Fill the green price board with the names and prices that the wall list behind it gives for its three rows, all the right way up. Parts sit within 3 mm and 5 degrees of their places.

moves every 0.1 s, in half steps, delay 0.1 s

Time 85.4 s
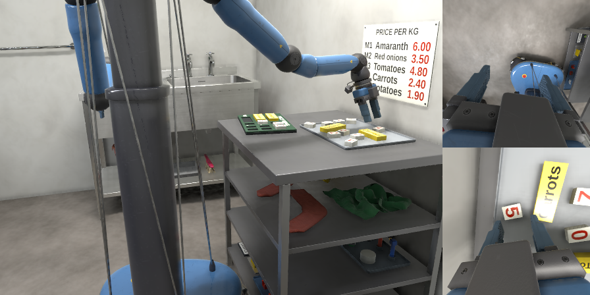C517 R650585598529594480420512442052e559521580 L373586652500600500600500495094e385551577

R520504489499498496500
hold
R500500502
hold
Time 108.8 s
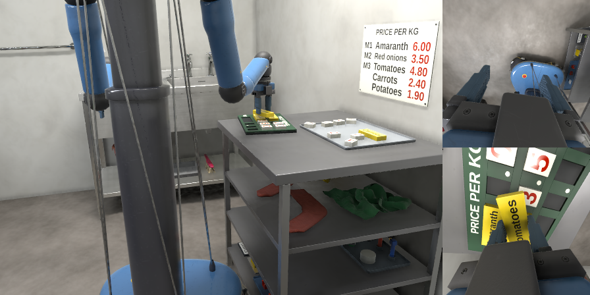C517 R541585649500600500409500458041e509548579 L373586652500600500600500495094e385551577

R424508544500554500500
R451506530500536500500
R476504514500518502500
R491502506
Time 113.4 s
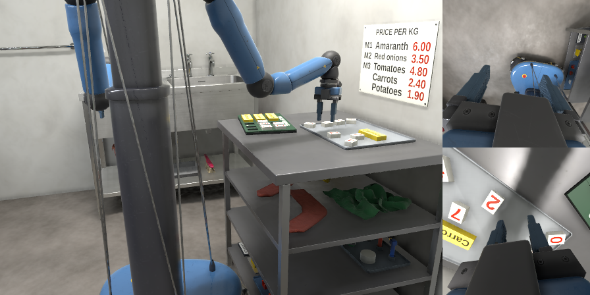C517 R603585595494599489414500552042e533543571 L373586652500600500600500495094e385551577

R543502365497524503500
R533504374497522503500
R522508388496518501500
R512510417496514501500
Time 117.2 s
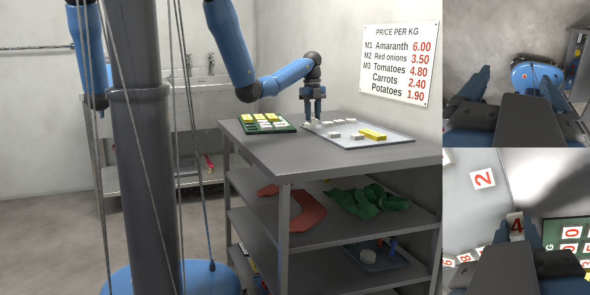C517 R587584606504599485403500475029e523547571 L373586652500600500600500495094e385551577

R396500585502424500500
R394500575500426502500
R390500566500426502500
R388500556500424500500
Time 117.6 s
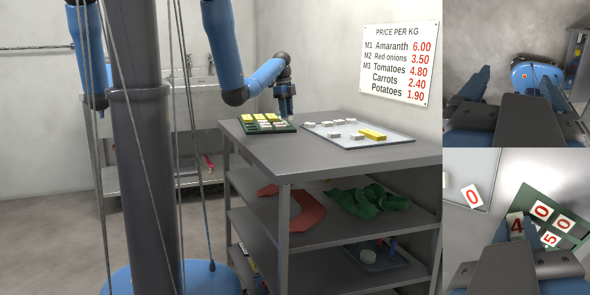C517 R564584624511599490433500426029e510550571 L373586652500600500600500495094e385551577

R385502545500424498500
R387504536500426500500
R399506525500434500500
R417508515500446500500
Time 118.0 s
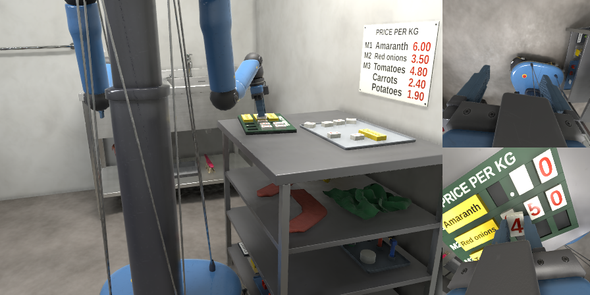C517 R539585633517599497483500401029e501552566 L373586652500600500600500495094e385551577

R446508508500464500500
R474506502500482500500
R492504500500494500500
hold
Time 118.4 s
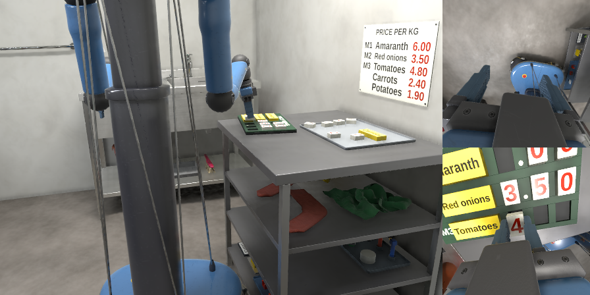C517 R528586635518598501507500400029e497552561 L373586652500600500600500495094e385551577

hold
hold
R498506500
R498512500
R500516500
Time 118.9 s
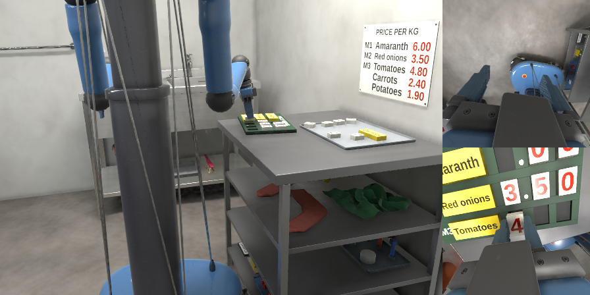C517 R528587635517598501507500400029e497552561 L373586652500600500600500495094e385551577

R500518500
R500518500
R500514500
R500510498
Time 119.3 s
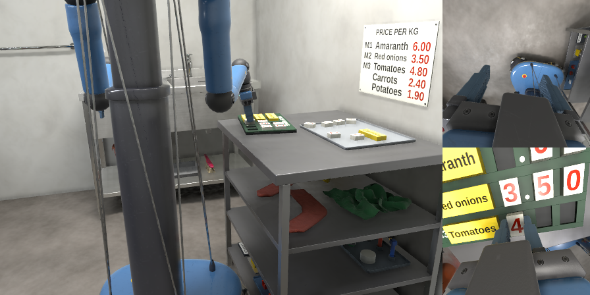C517 R528591635517598501507500400029e497552560 L373586652500600500600500495094e385551577

R500508500
R500504500
hold
hold
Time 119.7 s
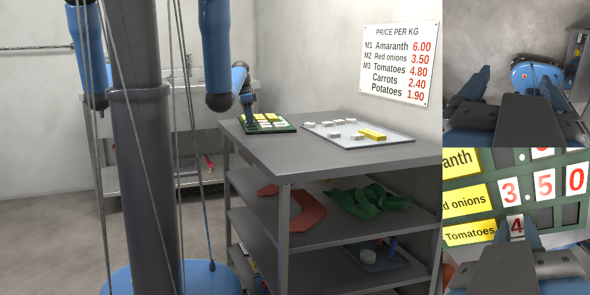C517 R528592635518598501507500400029e497552559 L373586652500600500600500495094e385551577

R500502500500500500510
R500502500500500500506
hold
hold
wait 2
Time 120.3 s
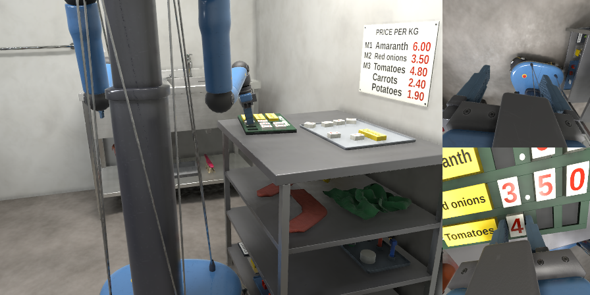C517 R528593635517598501507500400035e497552559 L373586652500600500600500495094e385551577

R500494500
R500486498
R500476500
R502470500
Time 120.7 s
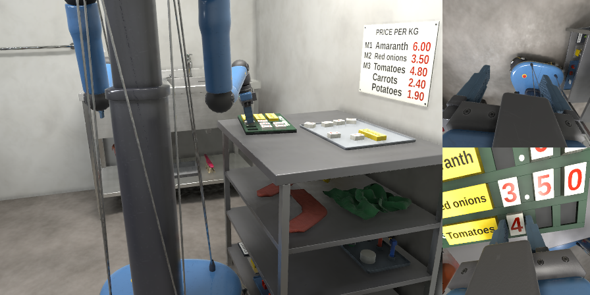C517 R528591635518598501507500400035e497552559 L373586652500600500600500495094e385551577

R514470497500504500500
R532474495500510500500
R557482491500518500507
R585492487500526500500
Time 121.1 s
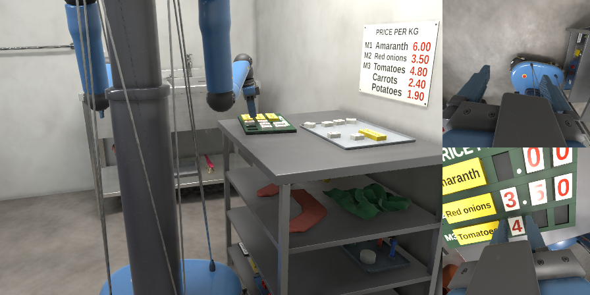C517 R533585634518598500501500400035e498552561 L373586652500600500600500495094e385551577

R601500483500532500500
R607500484500534500500
R611500483500534500500
R611500483500534498500
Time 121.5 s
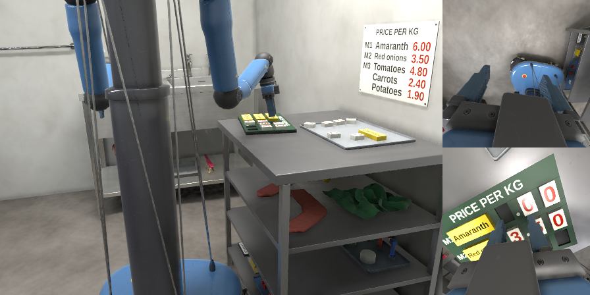C517 R556584631516599496477500403042e504551568 L373586652500600500600500495094e385551577

R609500483500534498500
R611502483500534498500
R603506483500532500500
R589510486500528500500
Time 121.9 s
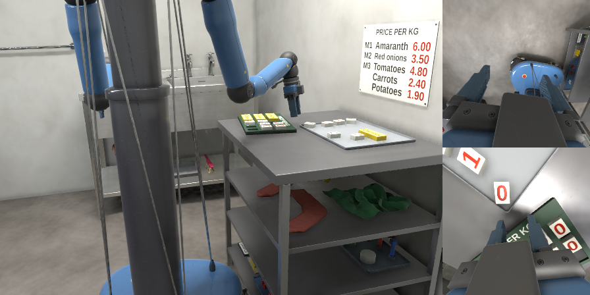C517 R580585627515599492453500412042e516548575 L373586652500600500600500495094e385551577

R565510489500520498500
R537508494500512498500
R516504498
hold
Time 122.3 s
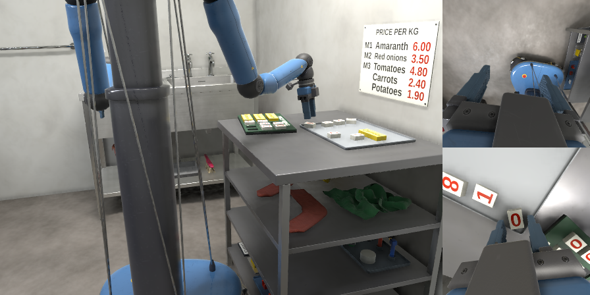C517 R592587625514599490441500419042e525544579 L373586652500600500600500495094e385551577

hold
hold
hold
R500510500
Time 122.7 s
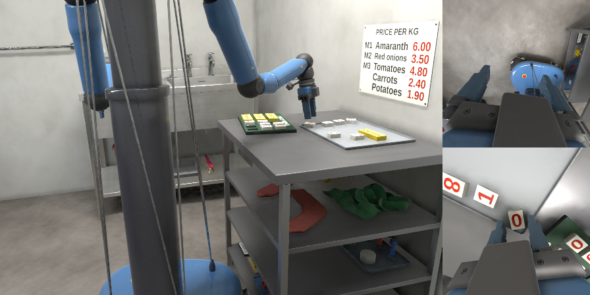C517 R592587625514599490441500419042e525544580 L373586652500600500600500495094e385551577

R500520500
R498526500
R500526500
R500520500
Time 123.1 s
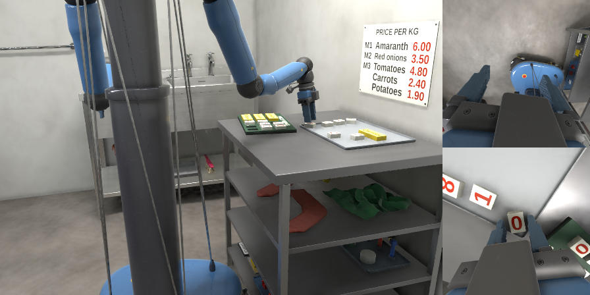C517 R592592625514598490442500419042e525544579 L373586652500600500600500495094e385551577

R500512500500500500479
R500506500
R500502500
R500500500
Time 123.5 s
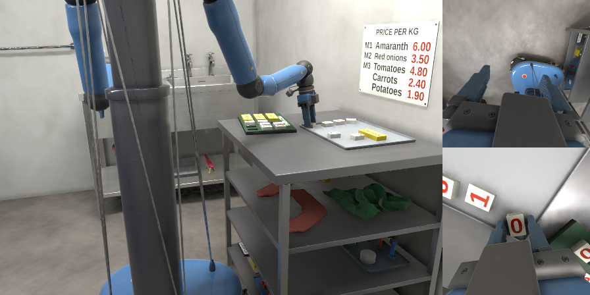C517 R592594625514598490442500419042e524544579 L373586652500600500600500495094e385551577

hold
hold
hold
hold
R500490500
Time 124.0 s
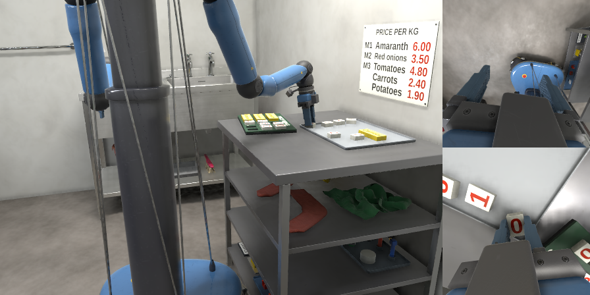C517 R592594625514598490442500419029e524544579 L373586652500600500600500495094e385551577

R500478500
R500466498
R495462497
R478466495500494500500
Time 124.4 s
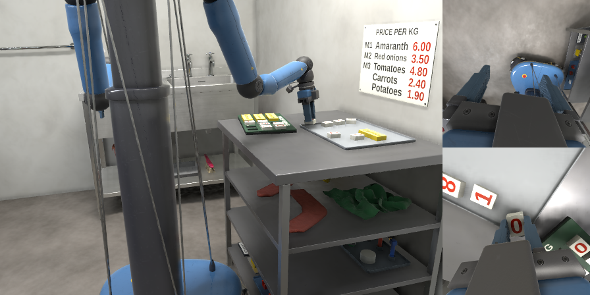C517 R592589625514598490442500419029e525544579 L373586652500600500600500495094e385551577

R457474489500486500500
R430486483500478500500
R409496478500470500500
R398500474500468500500
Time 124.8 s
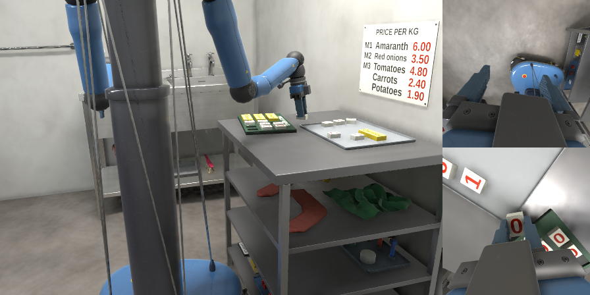C517 R580584622516598492453500412029e518547575 L373586652500600500600500495094e385551577

R394500475498468500500
R392500475498466502500
R394502475500464502500
R393504473500466502500
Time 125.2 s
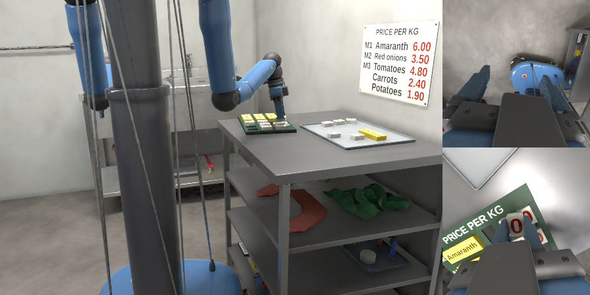C517 R557584617517598496477500403029e502552561 L373586652500600500600500495094e385551577

R393504473500468502500
R407506478500470500500
R424508482500474500500
R450510489498484502500
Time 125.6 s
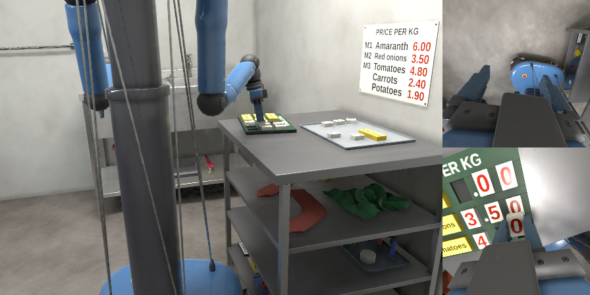C517 R535585611518598500501500400029e491552545 L372586652500600500600500495094e385551577

R474508496498492502500
R490504500
hold
hold
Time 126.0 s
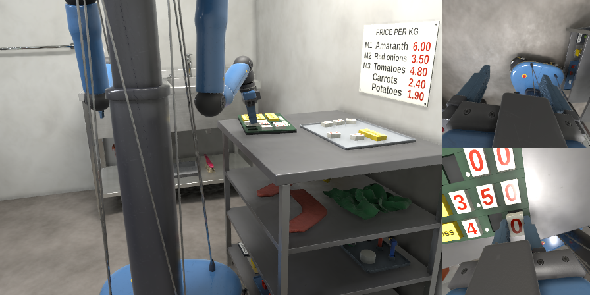C517 R530586610517598501507500400029e489551539 L373586652500600500600500495094e385551577

hold
R500506498
R500514500
R500518500
R500518500
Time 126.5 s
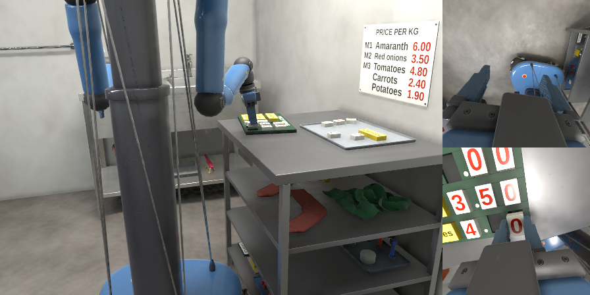C517 R530588610517599501507500400029e489551539 L373586652500600500600500495094e385551577

R500516500
R500514498
R500510498
R500506500
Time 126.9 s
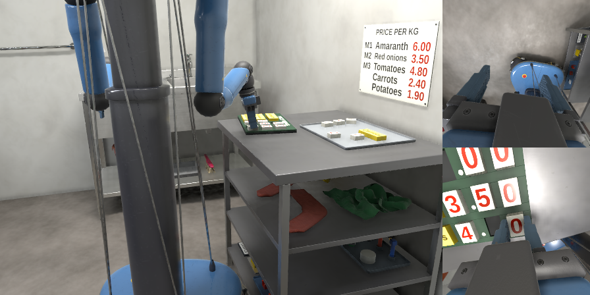C517 R530592610517599501507499400029e488551538 L373586652500600500600500495094e385551577

R500504500
hold
hold
R500500500
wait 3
R500500500500500500510
R500500500500500500506
hold
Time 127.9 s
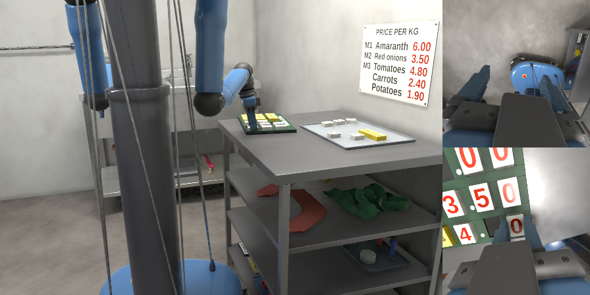C517 R530592610517598501507500400029e488551538 L373586652500600500600500495094e385551577

hold
hold
hold
hold
